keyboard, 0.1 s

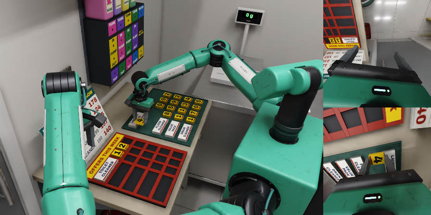R -64 764 1027, 0 100 0, -93 0 36, 43. L -209 519 529, 0 100 0, -52 0 -85, 110. Camera 1730, 3 56 83, 100 -5 0

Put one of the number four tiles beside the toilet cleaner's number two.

R> a11 f2 s21 q1 x10
